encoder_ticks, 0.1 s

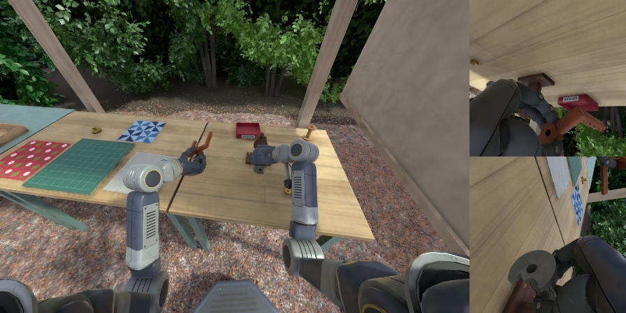R joints -3 30 9 95 30 -87 -89, 576 -141 128, 57 -11 -82, 19 98 0, 16, tips 15 30 124, 24 60 125, 7 62 125, -10 40 60, -21 40 54. L joints 6 19 -8 116 29 -80 -161, 552 118 225, 98 -19 0, 10 53 84, 19, tips 15 -29 124, 24 -62 125, 6 -64 125, -10 -43 56, -22 -42 51. Torso joints 573. Base. Camera 115 -4 637, 70 -4 -71, -5 -100 0
2012,2386,2149,3125,2387,1056,1039,16,15,30,124,24,60,125,7,62,125,-10,40,60,-21,40,54,2113,2262,1959,3372,2374,1143,212,19,15,-29,124,24,-62,125,6,-64,125,-10,-43,56,-22,-42,51,573,0,0,2048

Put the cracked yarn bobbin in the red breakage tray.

2001,2330,2144,3211,2388,1035,1068,1,17,51,117,22,49,121,6,50,120,-10,40,58,-21,40,53,2113,2262,1959,3371,2374,1144,212,4,16,-43,120,23,-56,123,6,-55,122,-11,-44,55,-21,-41,52,573,0,0,2048
